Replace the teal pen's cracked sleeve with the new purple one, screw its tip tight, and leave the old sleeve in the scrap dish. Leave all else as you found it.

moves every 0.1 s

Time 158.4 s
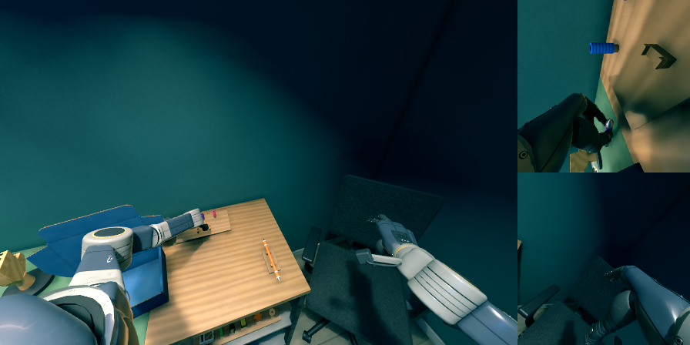C533 R586612327513591540528458586096t515488623i523606624m506606625r490540566l479539560e623593225 L391672375436566460550496414002t516465624i516442625m507455563r490458556l478458551e412595310 E518533

L504499498500502500500
L509499496500504500500
L513498494500506500500e494495497
L517497492500508500500e493494497
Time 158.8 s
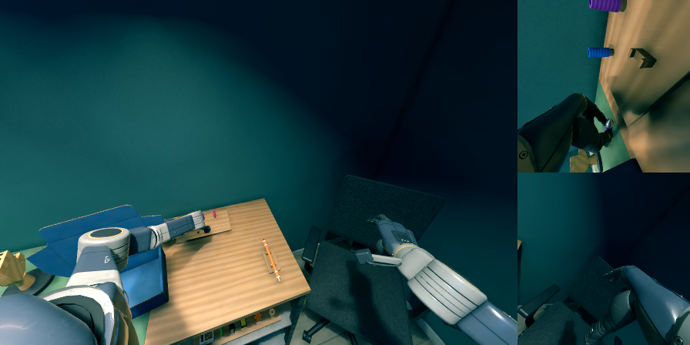C533 R586612327513591540528458586096t515488623i523606624m506606625r490540566l479539560e623593225 L394672374434566464545496411002t516465624i516442625m507455563r490458556l478458551e410594309 E518533

L520497491500509501500e493496495
L521498491500510500500e494497497
L522498491500510500500
L524498492500509500500
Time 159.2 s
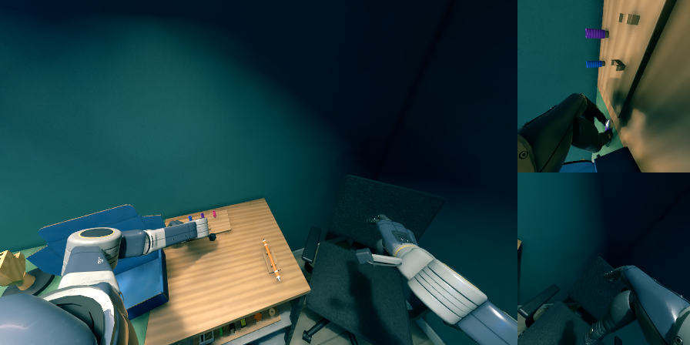C533 R586612327513591540529458586096t515488623i523606624m506606625r490540566l479539560e623593225 L402671371430566473533497406002t516465624i516442625m507455563r490458556l478458551e406592308 E518533

L527498494500508500500
L529499496500507500500
L531499498500505500500e511500509
L532499500500504500500
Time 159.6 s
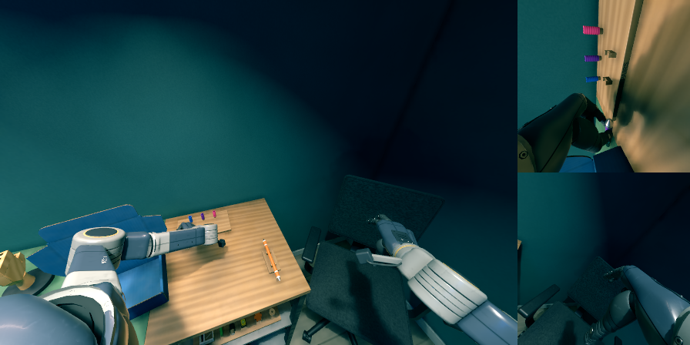C533 R586612327513591540528458586096t515488623i523606624m506606625r490540566l479539560e623593225 L416671369427566482521497402002t516465624i516442625m507455563r490458556l478458551e409592309 E518533

L532499500500504500500
L532500499500504500500
L532500499500504500500
L532499500500505500500e518502511
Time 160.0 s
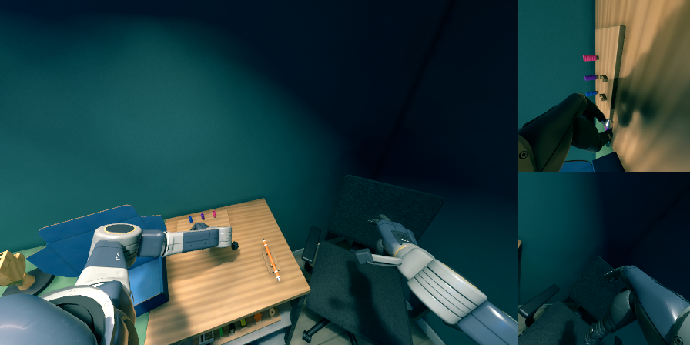C533 R586612327513591540528458586096t515488623i523606624m506606625r490540566l479539560e623593225 L429671369426566486515497401002t516465624i516442625m507455563r490458556l478458551e416595313 E518533

L531499498500506500500e517501510
L530499494500506500500e514503507
L527500488500508500500e508503503
L524500482500510500500e503501501
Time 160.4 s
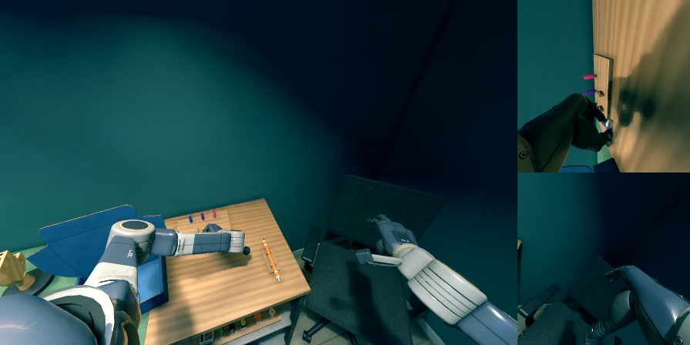C533 R586612327513591540529458586096t515488623i523606624m506606625r490540566l479539560e623593225 L442671368425565493506497400002t516465624i516442625m507455563r490458556l478458551e421595316 E518533

L522499478500511500500e501501500
L520500476500510500500e501502500
L519500475500507500500e504504500
L518500474500505500500e507506500
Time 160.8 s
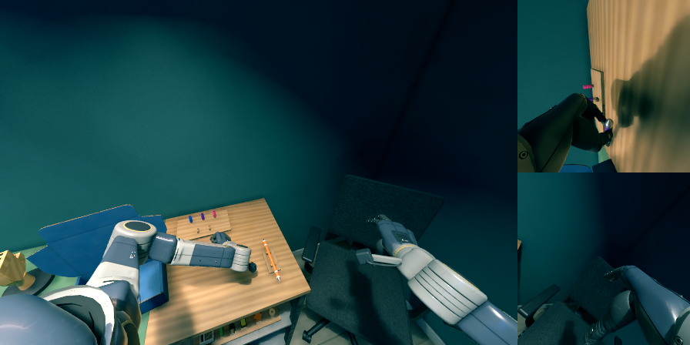C533 R586612327513591540529458586096t515488623i523606624m506606625r490540566l479539560e623593225 L452671359425565505490497401002t516465624i516442625m507455563r490458556l478458551e422596316 E518533

L518501473500504500500e508507500
L518501472500503500500e510509501
L518500473500503500500
L517501474499502500500
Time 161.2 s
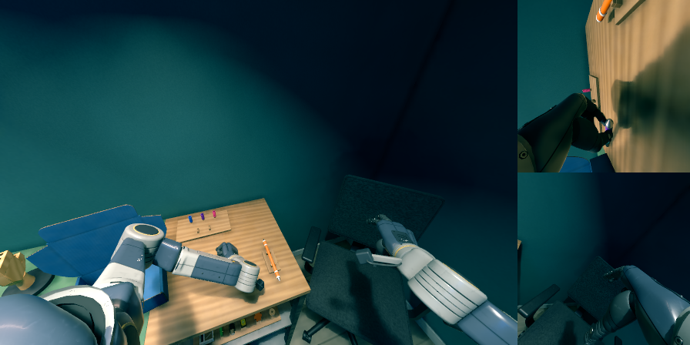C533 R586612327513591540529458586096t515488623i523606624m506606625r490540566l479539560e623593225 L461671346425566511484497401002t516465624i516442625m507455563r490458556l478458551e425600316 E518533

L516504477499501500500
L513506481
L510508488
L507509493500499501500
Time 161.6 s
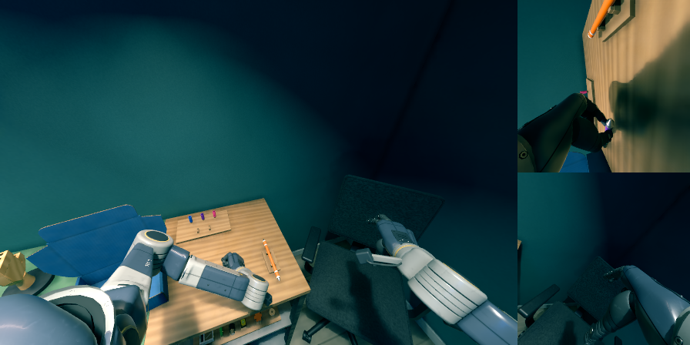C533 R586612327513591540528458586096t515488623i523606624m506606625r490540566l479539560e623593225 L467674338425566511483496402002t516465624i516442625m507455563r490458556l478458551e430605315 E518533

L505509495500498500500
L503507496
L501504497
L500501499
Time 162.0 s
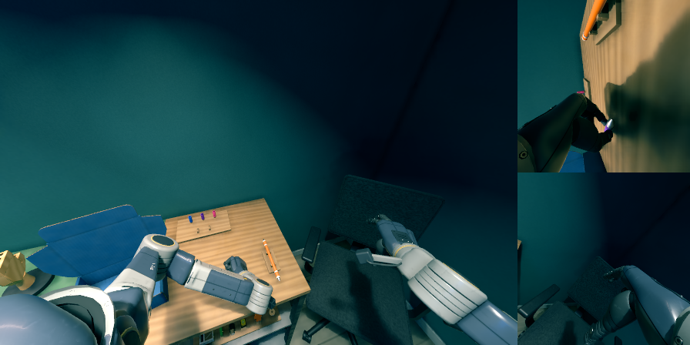C533 R586612327513591540529458586096t515488623i523606624m506606625r490540566l479539560e622593225 L469677336425566509484496401002t516465624i516442625m507455563r490458556l478458551e433608314 E518533

hold
hold
Rt500504501i500493501m500496500 Lt503493498i500505498r500499500
Rt500512501i500485501m500488500 L499500499t501498500i500502500
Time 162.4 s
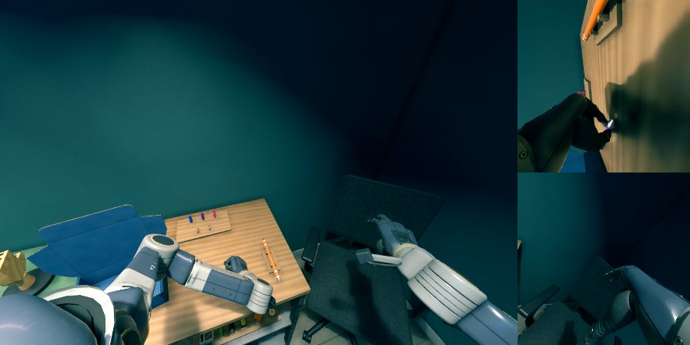C533 R586612327513591540529458586096t515489623i523604625m506605625r490540566l479539560e622593225 L469677337425565510484497401000t513464623i516444624m507455563r490458556l478458551e433608314 E518533

Ri501486501m500488500 Lt500501500i500499500r500501500
Rt500513500i501489500m500488500 Lt500503500i500498500r500501500
Rt500512500i500489500m500488500 L499499500t501504500i500497500
Rt500513500i500489500m500488500 Lt501504500i500496500
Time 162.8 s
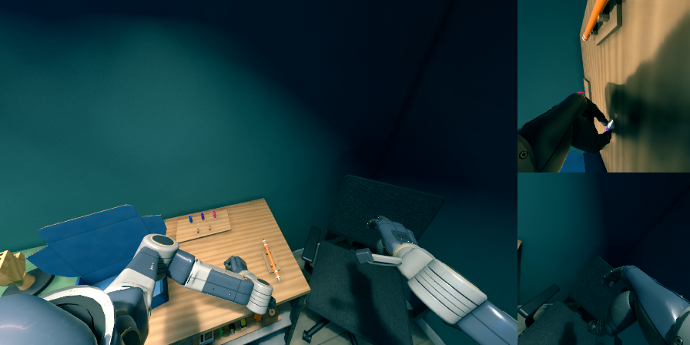C533 R586612327513591540529458586072t515503624i524588626m506592625r490540566l479539560e622593225 L469677336425566510484496401003t513466623i516442624m507455563r490458556l478458551e433607314 E518533

Rt500513500i500489500m500488500 L499494499t501513501i499486501m500500502r500501504l500501501
Rt500511500i500488500m500488500 L499489499t501520501i499478501m500501507l501502505
Rt500510500i500493500m500488500 L500483500t501519501i499480501m500501505r500501507l500501504e498491505
Rt500509500i500494500m500495500 L501478500500500498500m500500506e496488506
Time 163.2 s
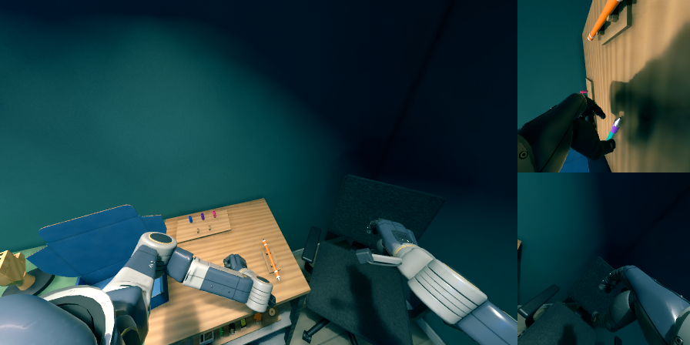C533 R586612327513591540528458586039t515519624i524572626m506574625r490540566l479539560e623593225 L469672336425566509484496401032t514485625i515421626m507456568r490460561l478460555e432605315 E518533

Rt500502500i500497500m500495500 L505472503497500491500i500495500m500500505r500500504l500500502
Rt500503500 L508467507494501482500r500500502
Ri500497499m500497499r500500499 L512465511491502473500m500500503r500500502
Rt500509498i499495498m500495498r500500498l500500498 L514465513489503468500l500500502
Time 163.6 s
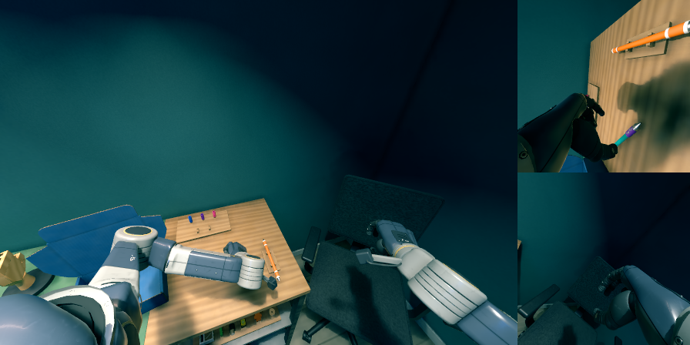C533 R586612327513591540529458586030t515524624i524569625m506569625r490540566l479539560e622593225 L473659339445583504481492402039t514490625i515416626m507456573r490460565l478460557e419598314 E518533

Rt500501500i500499500m500499500r500500499l501500500 L514466512488503465500e454489472
Ri500502501m500501501r500500501l500500501 L513468508488503464500e458495466
Rl500500501 L510471502488503464500e463503458
L506473497488503464500e469510453
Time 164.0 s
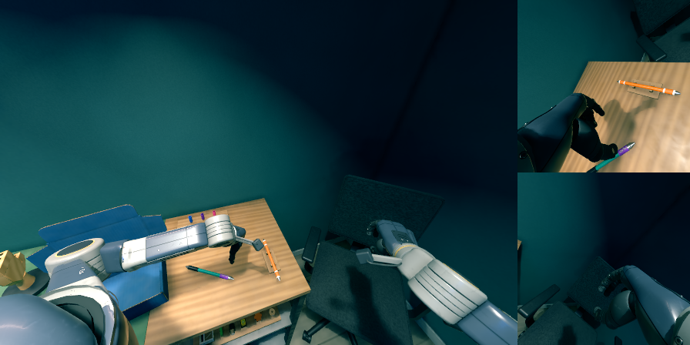C533 R586612327513591540528458586028t515525624i524568626m506568625r490540566l479539560e623593225 L481646342494599487470485406039t515490625i515416626m507456574r490460566l478460559e401596299 E518533

L503476490488502464500l501501501e475516448
R499500499 L500478485488502464500
R497503500499501500500 L498480482486502464500
R493508501498503501500 L498483481483501465500
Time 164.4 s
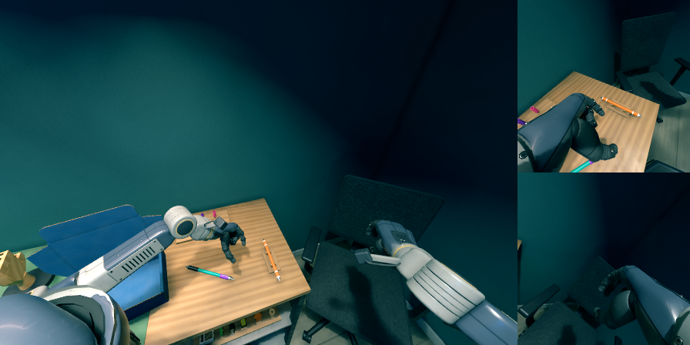C533 R585613327513591540529458586029t515525624i524569626m506569625r490540566l479539560e623594226 L484636335544584467459486410039t515490625i515416626m507456574r490460566l479461560e393604277 E518533

R486516503496505503500 L498485483479500468500
R480524505494507504500 L498488484476501472500
R474531507492509504500e484514541 L499491486472501476500
R469536508490511505500e478515546 L499494488468501480500
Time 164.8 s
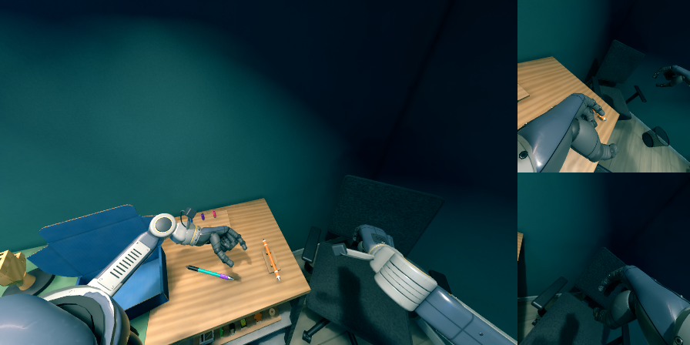C533 R577623329512595530540468586029t515525624i524569626m506569625r490540566l479539560e618599239 L484628328572542444451473417039t515490625i515416626m507456574r490460566l479461560e397614267 E518533

R467538508489512506500e472518544 L499496491465502485500
R467539508490512506500e469518539 L499498492464503489500
R468538508490512506500e467516534 L499499493464503491500
R469537507490511505500e467514530 L499500493464504492500
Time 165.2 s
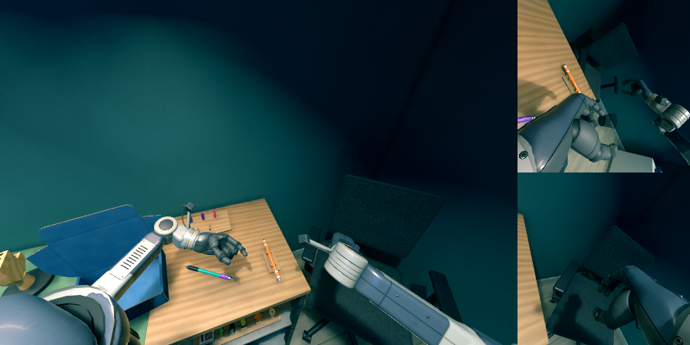C533 R562641333506599512558486580029t515525624i524569626m506569625r490540566l479539560e605607257 L483625324573493432441444442039t515490625i515416626m507456574r490460566l479461560e400615270 E518533

R472533506492509505500e470511524 L499500493464504493500
R478527505493508504500 L500500492464504494500
R485518503495506503500 L500499491464504493500e505504503
R491510501498503502500 L500499491465504493500
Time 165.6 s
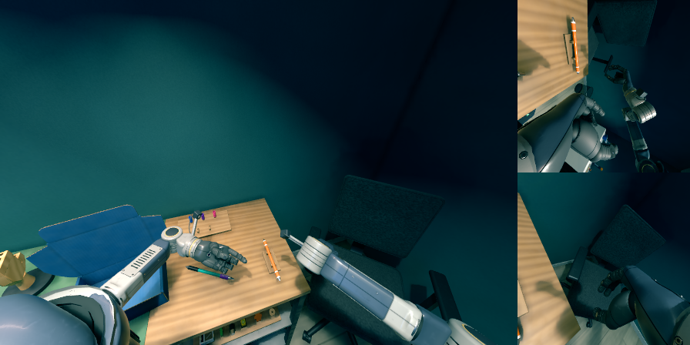C533 R552653335501600501567498574029t515525624i524569626m506569625r490540566l479539560e594611265 L483624322568455442433429478039t515490625i515416626m507456574r490460566l479461560e402617272 E518533

R497504500499501501500 L500499492470504494500
L500499492476503495500
L500499494483502497500
L501499496490501498500
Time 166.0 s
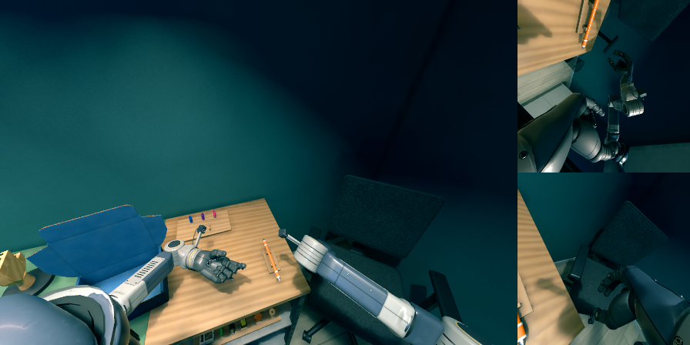C533 R551655336500600500569500573029t515525624i524569626m506569625r490540566l479539560e593612266 L482623320561429465427432512039t515490625i515416626m507456574r490460566l479461560e404620269 E518533

L501499498496501499500
hold
hold
hold
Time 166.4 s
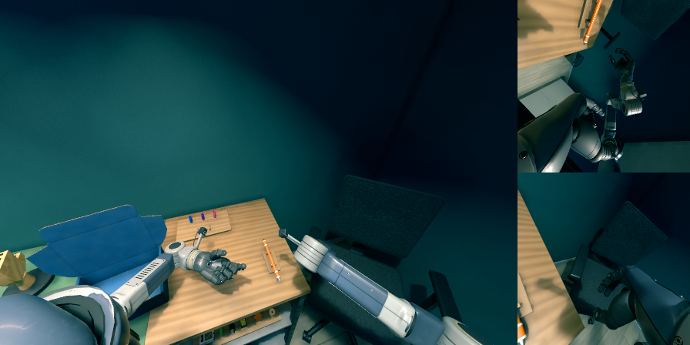C533 R551655336500600500569500573029t515525624i524569626m506569625r490540566l479539560e593612266 L482622320559426469427434517039t515490625i515416626m507456574r490460566l479461560e404620269 E518533

L500499498500500500500
hold
Lt505498500i500496499m500500501
Lt531482499i501482497m499501515r500501505l500500501
Lt551458486i506459487m497471545r498491535l500500514
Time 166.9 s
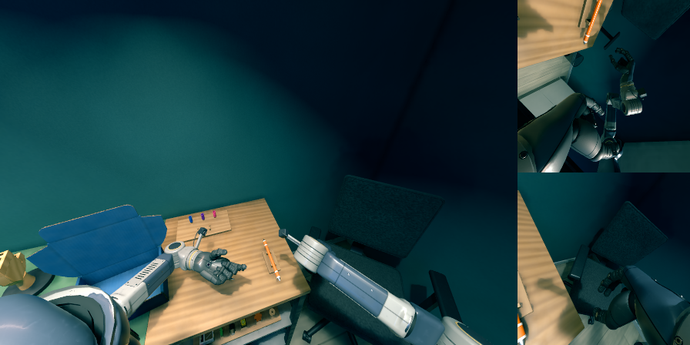C533 R551655336500600500569500573029t515525624i524569626m506569625r490540566l479539560e593612266 L482622319559426469427434517039t518489625i515414625m507456575r490460566l479461560e404620269 E518533

Lt549437468i509451477m497418544r493449554l492478540
Lt519429455i509465479m499399513r492404530l482436537
Lt489443460i506482485m501424485r493411500l481423513
Lt486470478i503492492r500450482l487440486
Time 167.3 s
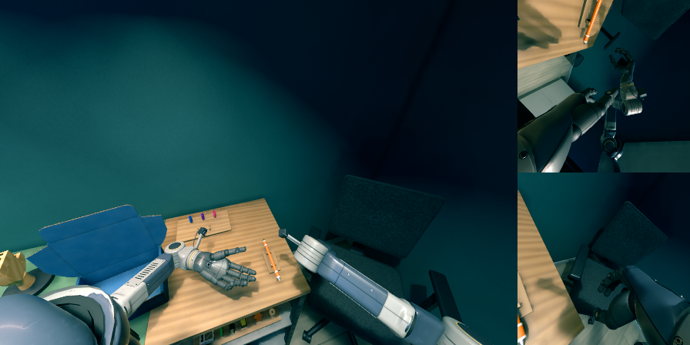C533 R551655336500600500569500573029t515525624i524569626m506569625r490540566l479539560e593612266 L482622319559426469427434517036t574417587i524363603m504368619r482389619l466421605e404620269 E518533

Lt493491494i501499498m500493494l497479488
Lt500500501i499516510m500509506r502501500l499493493
Lt502503503i498540514m500532513r502519509l502506504
Lt501504503i498549506m500550507r503542509l505525509
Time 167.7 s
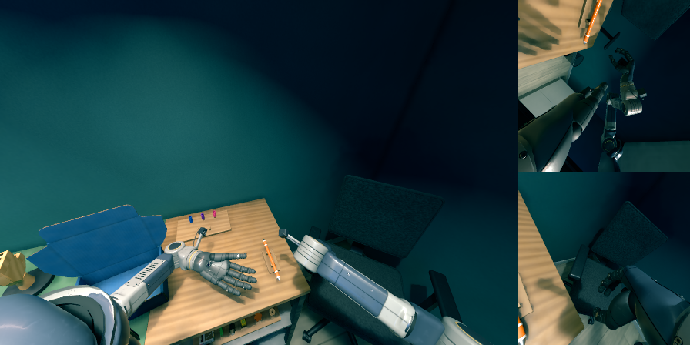C533 R551655336500600500569500573029t515525624i524569626m506569625r490540566l479539560e593612266 L482622319559426469427434517021t562399575i525369606m504358612r483364606l459381589e404620269 E518533

Lt503505504i498538497m500548497r503549499l507539505
Lt503504503i499520494m500529493r502538492l506538497
Lt501500501i500508497l504522494
Lt501501501i500505498m500505497l502510497
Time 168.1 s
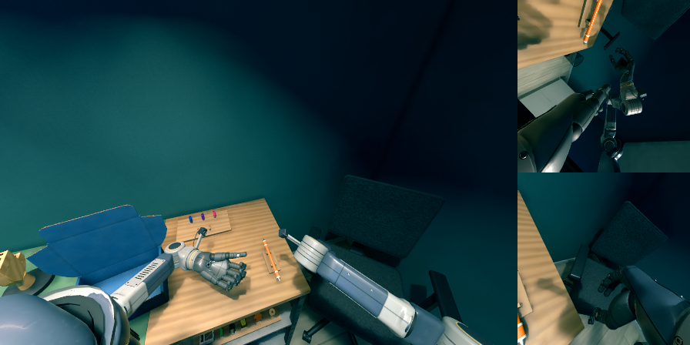C533 R551655336500600500569500573029t515525624i524569626m506569625r490540566l479539560e593612266 L482622319559426469427434517000t565404580i523417607m504413613r487420606l467427593e404620269 E518533

Li500503498l501504498
B500500503
B499501512
Ll500501500 B497502525
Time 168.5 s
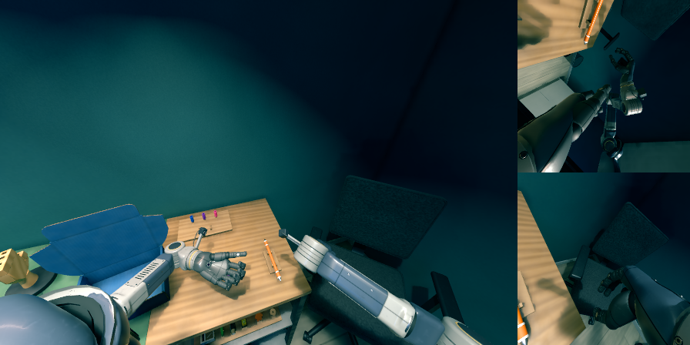C533 R551655336500600500569500573029t515525624i524569626m506569625r490540566l478539560e592612267 L482622319559426469427434517000t566405580i523420605m504416611r487422606l468431591e403620268 E518533

B495503538
B494503549
B493504558
B492504566
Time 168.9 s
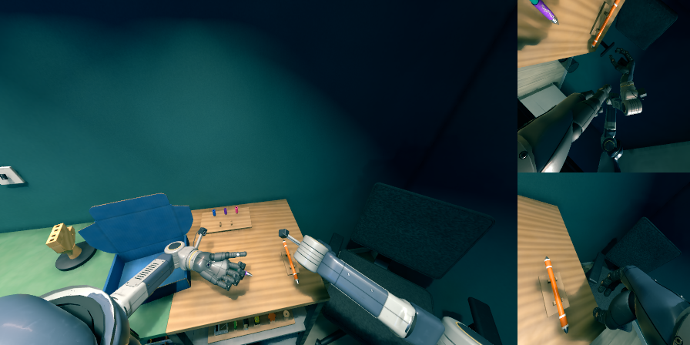C533 R551655335500600500569500573029t515525624i524569626m506569625r490540566l479539560e593612266 L482622319559426469427434517000t566405580i523420605m504416611r487422606l469432591e404620269 E518533

R500500499 Lt499500500 B492505571
B492505573
B491505572
B491504569
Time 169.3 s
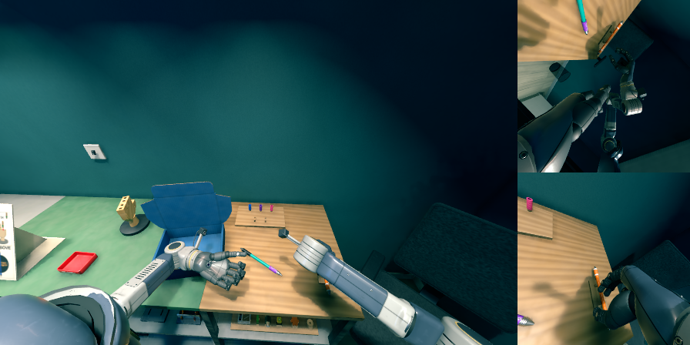C533 R551655335500600500569500573029t515525624i524569626m506569625r490540566l479539560e593612266 L482622319559426469427434517000t565405580i523420605m504416611r487422606l469432591e404620269 E518533

B493504565
B494504557
B494503547
B495502536
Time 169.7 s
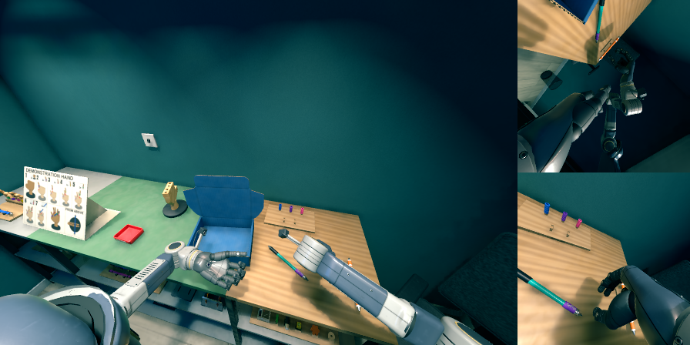C533 R551655336500600500569500573029t515525624i524569626m506569625r490540566l479539560e593612266 L482622319559426469427434517000t565405580i523420605m504416611r487422606l469432591e404620269 E518533

B497502525
B499501511
hold
hold
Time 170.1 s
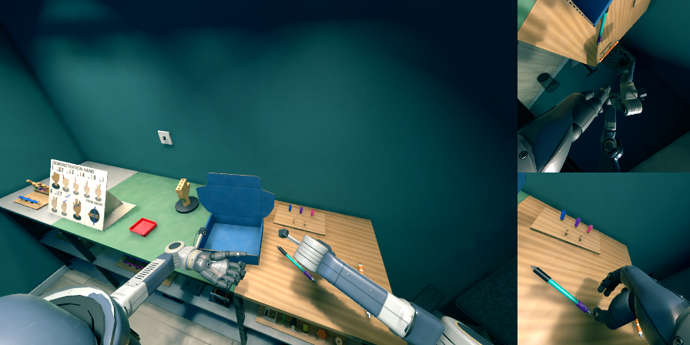C533 R551655336500600500569500573029t515525624i524569626m506569625r490540566l479539560e593612266 L482622320559426469427434517000t565405580i523420605m504416611r487422606l469432591e405620269 E518533

hold
hold
hold
E495504
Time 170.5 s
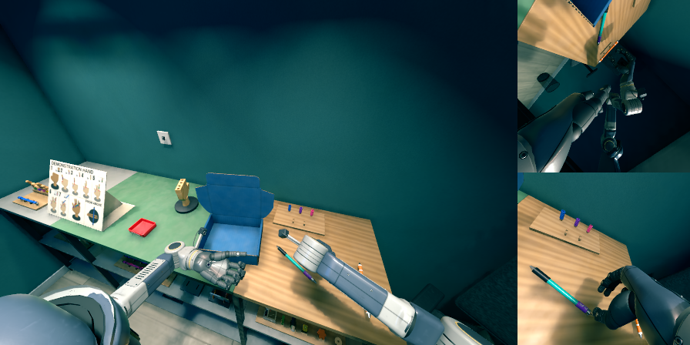C533 R551655336500600500569500573029t515525624i524569626m506569625r490540566l479539560e593612266 L482622319559426469427434517000t565405580i523420605m504416611r487422606l469432591e404620269 E518533

E474517
E446535
E424549
E420551
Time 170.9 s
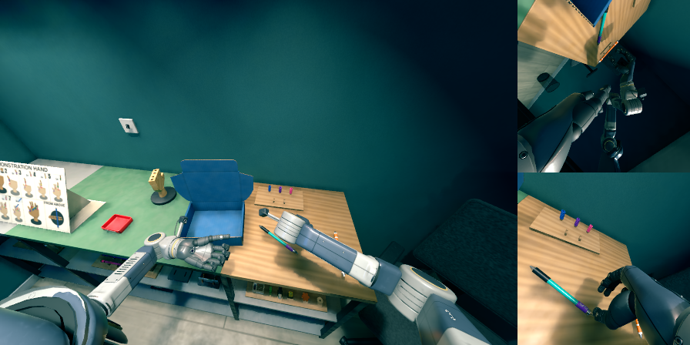C540 R530652344500600500554500584029t515525624i524569626m506569625r490540566l479539560e584609283 L465619316564426480425434503000t565405580i523420605m504416611r487422606l469432591e398617252 E507540

E439539
hold
hold
hold
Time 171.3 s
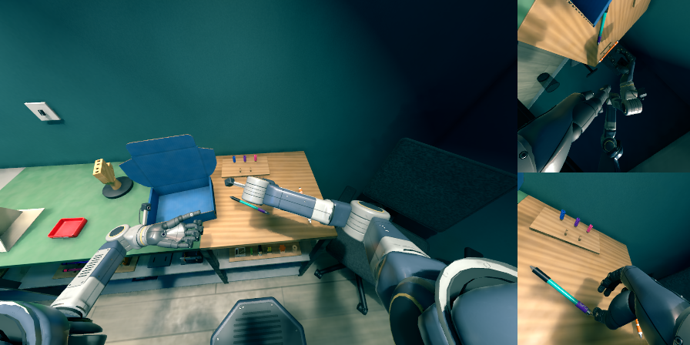C548 R505650349500600500536500593029t515525624i524569626m506569625r490540566l479539560e571606301 L448617308567426494426434488000t565405580i523420605m504416611r487422606l469432591e395615232 E495548

hold
hold
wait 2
R498502501500501500500
R494506502
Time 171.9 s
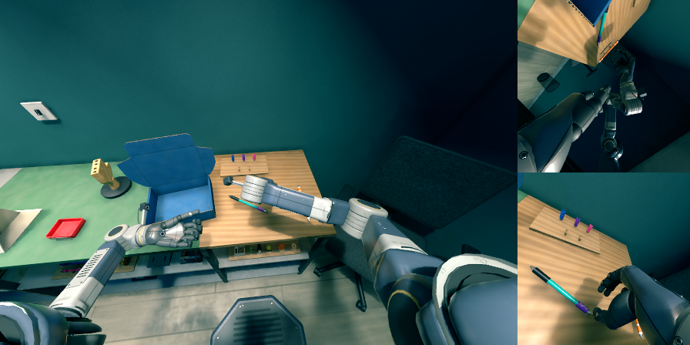C548 R504650350500600500536500593029t515525624i524569626m506569625r490540566l479539560e570606302 L448617308567426494426434487000t565405580i523420605m504416611r487422606l469432591e395615231 E495548

R487512505500502500500
R480517508500504500500
R474522510501505500500
R473525510501505501500
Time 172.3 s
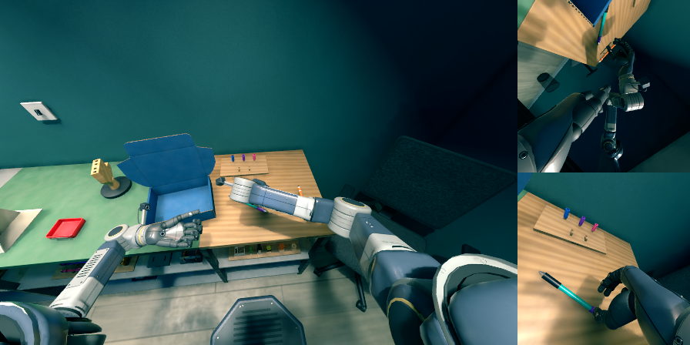C548 R496657354501600500541500591029t515525624i524569626m506569625r490540566l479539560e559607304 L448617308567426494426434487000t565405580i523420605m504416611r487422606l469432591e395615231 E495548

R479525507501504501500
R488523504501503500500e481499501
R495519502
R499514501
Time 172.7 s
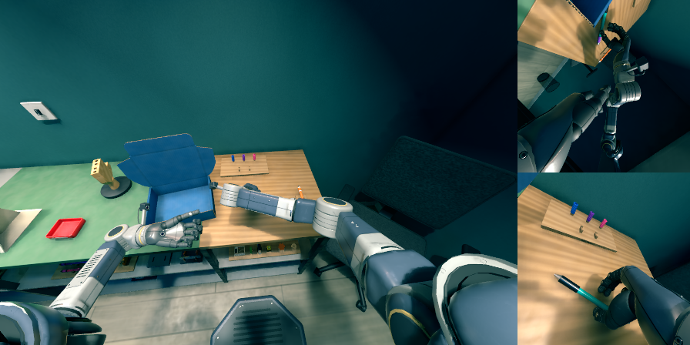C548 R489668356501600500545499589029t515525624i524569626m506569625r490540566l479539560e550607304 L448617308567426494426434487000t565405580i523420605m504416611r487422606l469432591e396615231 E495548

R501512499
R501509499
R501505499
hold
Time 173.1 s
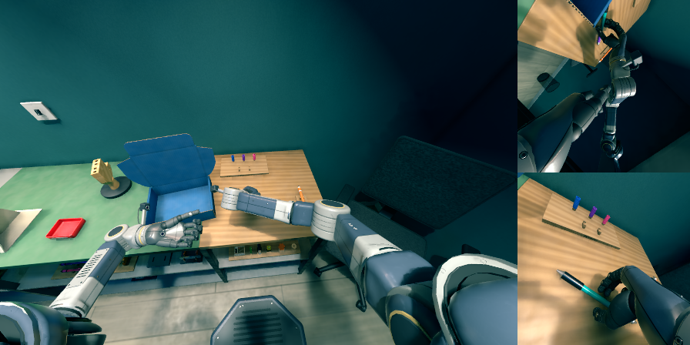C548 R489672356500600500545499589029t515525624i524569626m506569625r490540566l479539560e549608303 L448617308567426494426434487000t565405580i523420605m504416611r487422606l469432591e396615231 E495548

hold
R501502499
R501504499
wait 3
R501502499t501505500i500494500m500495500
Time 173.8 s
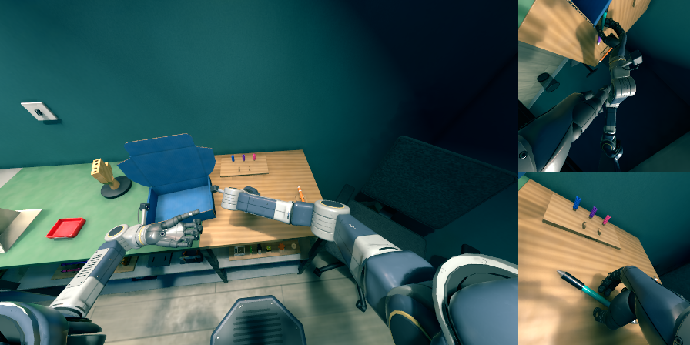C548 R489672357500600501545499589029t514525624i523569626m506569625r490540566l479539560e549608303 L448617308567426494426434487000t565405580i523420605m504416611r487422606l469432591e396615232 E495548

R501500499
Ri500494500m500495500
Rt500505500i500494500m500495500
Ri500494500m500495500
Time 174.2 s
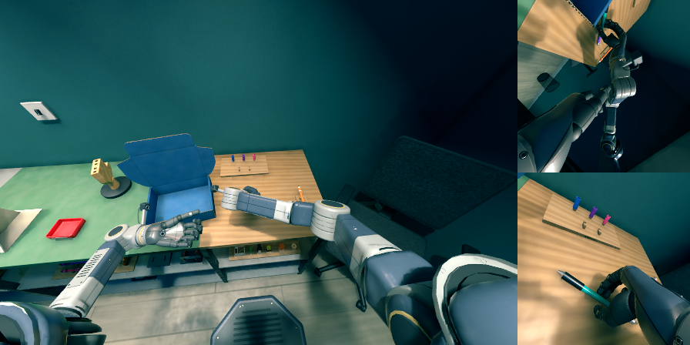C548 R489672357500600501545499589018t515530624i524562626m506563626r490540566l479539560e549608303 L448617308567426494426434487000t565405580i523420605m504416611r487422606l469432591e396615231 E495548

Rt500504500i500493500m500495500
Rt500504500i500493499m500495500
Rt500504500i500493499m500495500
Rt500501500i500497499m500499500
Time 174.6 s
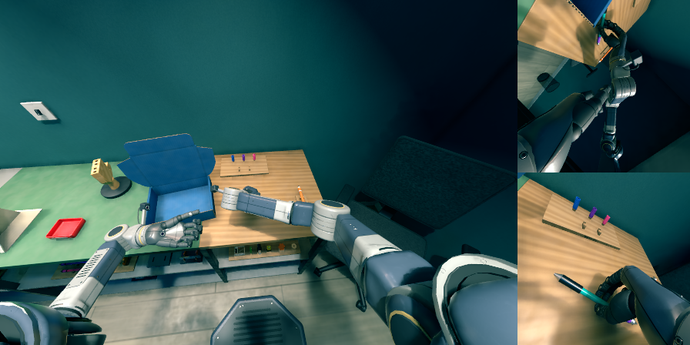C548 R489672357500600501545499589009t515533625i524556626m506557626r490540566l479539560e549608303 L448617308567426494426434487000t565405580i523420605m504416611r487422606l469432591e396615231 E495548

Rt500505498i499496498m500498498r500500499
Rt501510497i498495498m500496498r500500497l500500498
Rt501513496i498493498m500495497l501500497
R501499499r500500497
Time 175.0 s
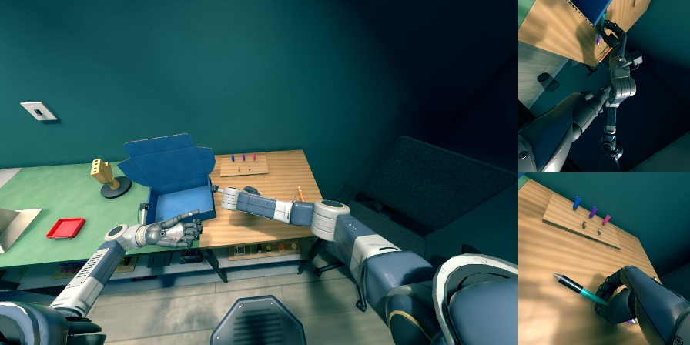C548 R489672356500600500545499589008t515534624i524556626m506557625r490540564l479539558e549608303 L448617308567426494426434487000t565405580i523420605m504416611r487422606l469432591e396615231 E495548

R502497499m500495498r500500497l501501497
R502493499r500500497
R502487499r500500497l500500498
R503481499r500500497l500500498
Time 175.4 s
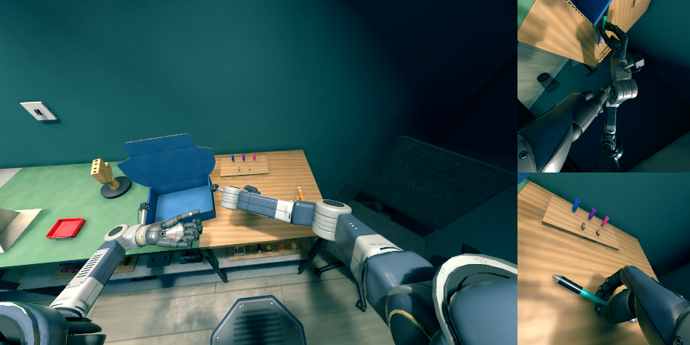C548 R489670356500600500545500589007t515534624i524555626m507557625r490540561l479540555e550608303 L448617308567426494426434487000t565405580i523420605m504416611r487422606l469432591e396615231 E495548

R506472497
R510464495500499500500r500501497l500501498e515491507
R515457493501494500500e523489507
R518454491502489500500e529490504
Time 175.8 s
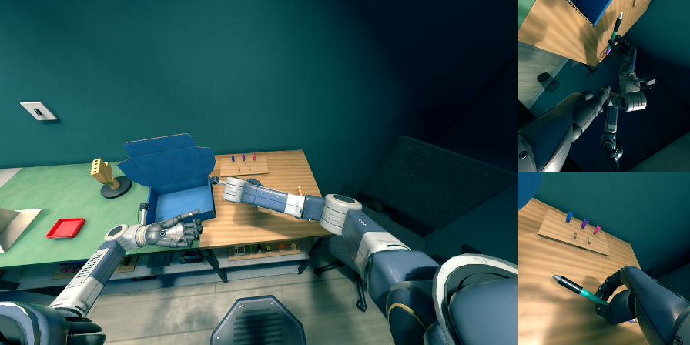C548 R493654354500600501541499591007t515534624i524555626m507557625r490541557l478541552e558605305 L448617308567426494426434487000t565405580i523420605m504416611r487422606l469432591e396615231 E495548

R521457490503484499500t502512496r500501499l500501499e535491501
R523462489504479498500e541491497
R523465489505477498500e544490494
R522468489505477499500r499502499e544489491 L502499500
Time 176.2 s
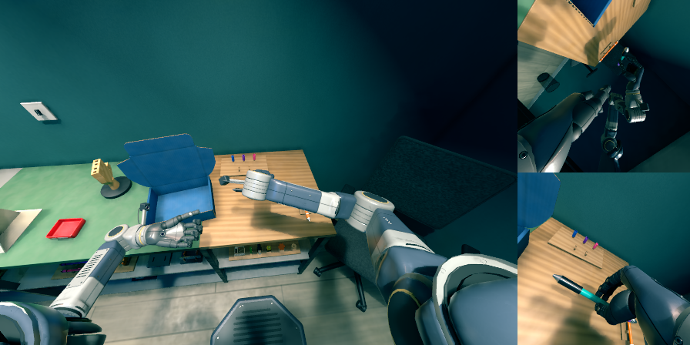C548 R502637350501600508512492599007t515534624i524555626m507557625r490541557l478542551e575601304 L448617308567426494426434487000t565405580i523420605m504416611r487422606l469432591e395615231 E495548

R522469489505477499500e544487487 L505500501
R523468489505476499500e544485483 L509500503
R523468489505476498500e544483480 L516501508
R522468489505477498500e542482478 L524501512
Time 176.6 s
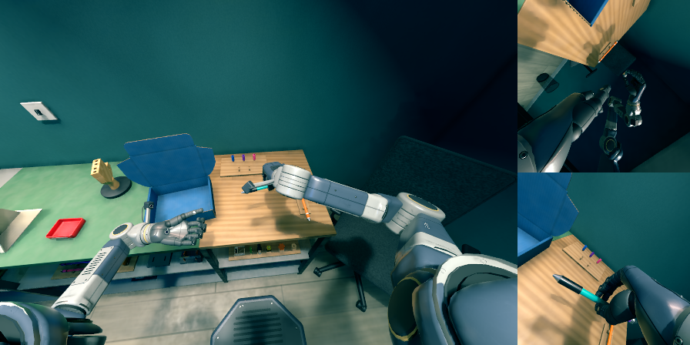C548 R512623346499599516476484596007t515534624i524555626m507557625r490543556l478542551e595594296 L452617310567426494426434487000t565405580i523420605m504416611r487422606l469432591e396616233 E495548

R521469489505477499500e539479475 L532502516
R519471489505476499500e537478472 L538502520e514513520
R510475490505476499500e528480477 L541502522e520515521
R499480492506477499500e518482486 L541502522
